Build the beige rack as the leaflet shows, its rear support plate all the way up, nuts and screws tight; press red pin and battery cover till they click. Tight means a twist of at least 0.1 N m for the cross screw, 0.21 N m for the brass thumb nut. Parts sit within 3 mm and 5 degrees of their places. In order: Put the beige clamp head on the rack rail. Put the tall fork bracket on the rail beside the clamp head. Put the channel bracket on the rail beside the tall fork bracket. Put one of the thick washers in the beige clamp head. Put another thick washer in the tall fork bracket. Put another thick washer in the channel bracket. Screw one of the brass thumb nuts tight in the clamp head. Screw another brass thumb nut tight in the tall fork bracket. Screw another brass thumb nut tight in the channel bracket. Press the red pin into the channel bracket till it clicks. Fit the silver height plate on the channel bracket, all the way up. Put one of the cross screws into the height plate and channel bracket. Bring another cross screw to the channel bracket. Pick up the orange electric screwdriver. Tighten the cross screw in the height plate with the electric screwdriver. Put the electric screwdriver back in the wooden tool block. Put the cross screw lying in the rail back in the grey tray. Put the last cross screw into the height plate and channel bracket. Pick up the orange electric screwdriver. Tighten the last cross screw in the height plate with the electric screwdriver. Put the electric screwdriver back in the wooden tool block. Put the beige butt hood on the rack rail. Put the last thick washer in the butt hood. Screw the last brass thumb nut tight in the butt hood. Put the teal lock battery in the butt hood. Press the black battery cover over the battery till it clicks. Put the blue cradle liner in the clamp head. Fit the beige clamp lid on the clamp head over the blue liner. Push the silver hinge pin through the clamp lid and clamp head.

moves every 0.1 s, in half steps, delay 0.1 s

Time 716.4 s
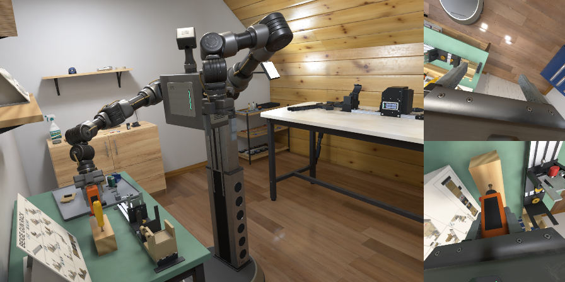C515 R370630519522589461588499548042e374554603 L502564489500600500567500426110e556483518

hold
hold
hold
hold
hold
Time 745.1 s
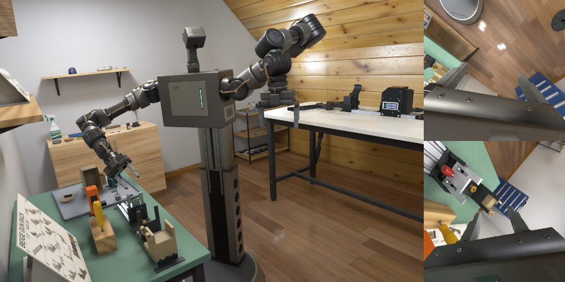C515 R407615533564556448575441529056e333567624 L555564506500600500589500454110e595483551

R456452499496496521500
R442442500497494528500
R427436498498492534500
R417446499498492538500
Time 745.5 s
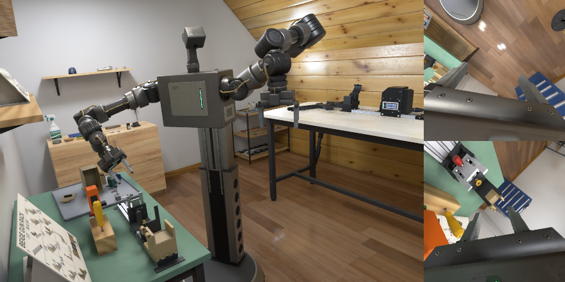C515 R399608533558562448581451532056e330559624 L555564506500600500589500454110e595483551

R412470498499490539500
R412496498499488539500
R412526498501488540500e499464490
R414548499501488540500e501474491
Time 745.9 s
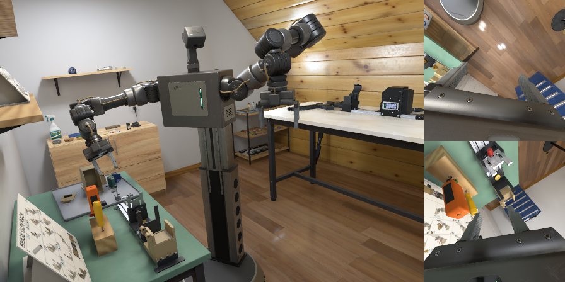C515 R385601532546573450588470537056e328547624 L555564506500600500589500454110e595483551

R418562500503488537500e503492490
R426566499504488533500e506502487
R448564501503492523500
R471556501501496514500
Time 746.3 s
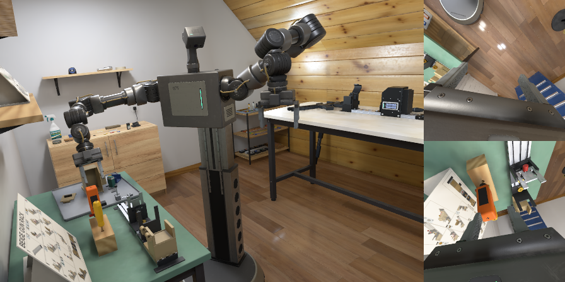C515 R367612532529584455589495546056e329544622 L555564506500600500589500454110e595483551

R489536503
hold
R500500500
hold
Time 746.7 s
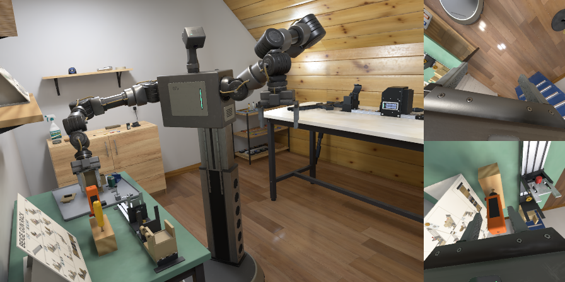C515 R363619532524586455588500547056e329547621 L555564506500600500589500454110e595483552

hold
hold
R503508490502496501500
R511518478502490501500
R517530464500484500500
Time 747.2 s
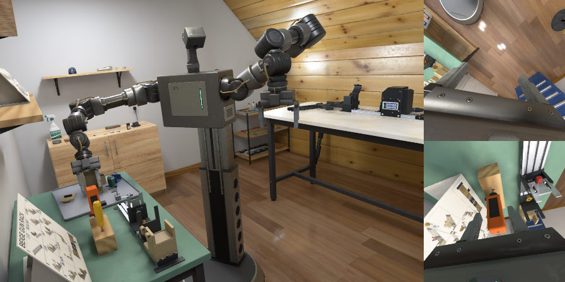C515 R363619532524586456588500548056e329547620 L555564506500600500589500454110e595483552

R523538455500482500500
R524542453500486500500
R523538458
R517530468
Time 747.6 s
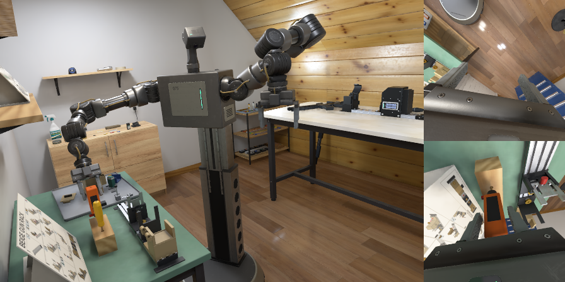C515 R367626524529587459582500557056e335550611 L555564506500600500589500454110e595483552

R512520477
R507510488
R502504497
hold
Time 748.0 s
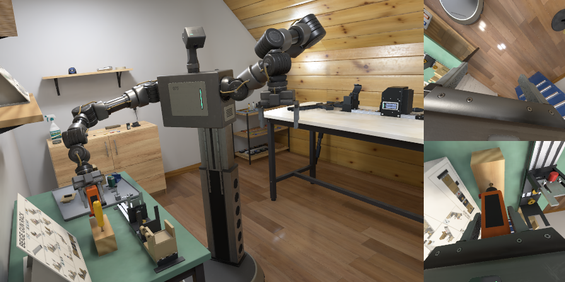C515 R370631519529587459582500557056e339553606 L555564506500600500589500454110e595483552

hold
R500500500500500500460
R500500500500500500460
R500500500500500500460
R500500500500500500460
